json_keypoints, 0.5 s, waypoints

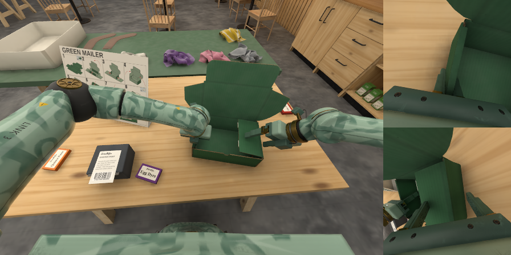R 436 -252 81, 31 46 -83, -9 -86 -51, 90. L 487 -20 21, 32 -5 -94, -17 -99 -1, 9. Base. Head 0 53. Camera 159 0 531, 60 0 -80, 0 -100 0
{"right": {"points": [399.3, -306.9, 181.1, 441.0, -204.7, 108.8, 431.1, -299.0, 53.3]}, "left": {"points": [448.1, -14.5, 133.9, 484.5, -35.0, 20.4, 489.5, -6.0, 20.6]}, "base": [0.0, 0.0, 0.000], "head": [-0.001, 0.932]}

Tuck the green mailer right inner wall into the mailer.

{"right": {"points": [402.6, -294.1, 183.8, 443.9, -217.8, 93.8, 436.6, -280.9, 64.2]}, "left": {"points": [446.7, -13.7, 121.0, 485.4, -33.8, 8.3, 490.1, -5.8, 8.5]}, "head": [-0.003, 0.930]}
